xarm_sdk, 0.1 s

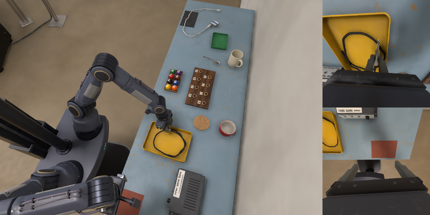R 409 -177 301, 0 0 -100, 0 -100 0, 110. L 515 222 53, 23 -16 -96, 24 97 -10, 12. Camera 589 -181 1085, -12 46 -88, 98 21 -2
right.set_servo_cartesian([408.7, -177.0, 300.8, 180.0, 0.1, 0.1])
right.set_gripper_position(850)
left.set_servo_cartesian([514.8, 222.2, 53.3, -174.0, 15.1, 167.5])
left.set_gripper_position(96)

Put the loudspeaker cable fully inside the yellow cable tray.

right.set_servo_cartesian([408.6, -177.1, 300.8, 180.0, 0.1, 0.1])
left.set_servo_cartesian([507.1, 209.4, 28.5, -174.5, 16.4, 170.4])
left.set_gripper_position(0)
